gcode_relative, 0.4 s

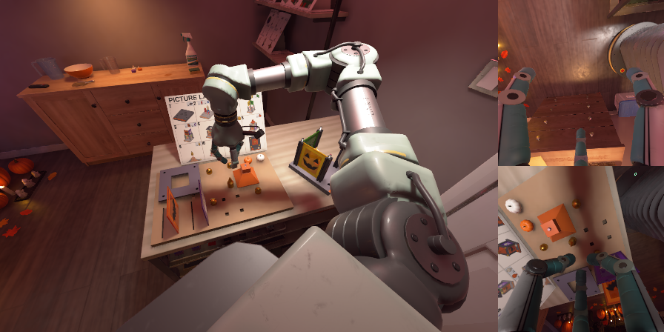R 445 -277 196, 1 -2 -100, -21 98 -2, 21, tips 0 -19 147, 16 9 146, -16 9 146. L 308 502 236, 0 0 -100, 0 -100 0, 142, tips 0 82 147, 71 -41 147, -71 -41 147. Base. Head -40 46. Camera 86 -51 604, 53 -45 -72, -65 -76 0

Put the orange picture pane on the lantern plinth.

T1 G91 G1 X15.7 Y91.8 Z-7.5 A0.3 B0.3 C9.9 S21.7
T2 G91 G1 X0.1 Y0.3 Z-0.1
